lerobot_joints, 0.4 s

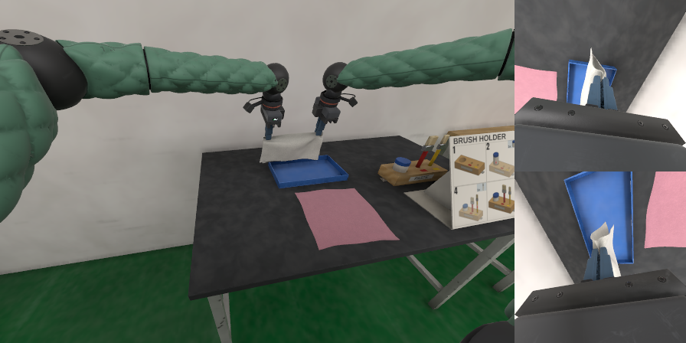R joints -36 124 35 104 105 -66 -52, 784 -460 219, 25 -1 -97, -97 6 -25, 2. L joints 112 2 -102 82 99 -79 -16, 797 -252 219, 25 -2 -97, 97 -6 25, 2. Torso joints 526. Base. Camera 148 -30 505, 81 -22 -55, -27 -96 0
{"right_j1.pos": -36.3, "right_j2.pos": 123.8, "right_j3.pos": 35.3, "right_j4.pos": 104.0, "right_j5.pos": 105.2, "right_j6.pos": -66.2, "right_j7.pos": -51.7, "right_grip.pos": 2, "left_j1.pos": 112.1, "left_j2.pos": 2.5, "left_j3.pos": -101.8, "left_j4.pos": 81.5, "left_j5.pos": 99.3, "left_j6.pos": -78.6, "left_j7.pos": -16.1, "left_grip.pos": 2, "t1.pos": 526.1, "forward.pos": 0.0, "left.pos": 0.0, "turn_left.pos": 0.0}

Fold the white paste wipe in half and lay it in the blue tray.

{"right_j1.pos": -40.9, "right_j2.pos": 123.6, "right_j3.pos": 35.5, "right_j4.pos": 96.1, "right_j5.pos": 102.9, "right_j6.pos": -60.8, "right_j7.pos": -57.5, "right_grip.pos": 4, "left_j1.pos": 109.3, "left_j2.pos": -5.1, "left_j3.pos": -103.5, "left_j4.pos": 69.0, "left_j5.pos": 95.4, "left_j6.pos": -75.7, "left_j7.pos": -20.4, "left_grip.pos": 4, "t1.pos": 526.7, "forward.pos": 0.0, "left.pos": 0.0, "turn_left.pos": 0.0}
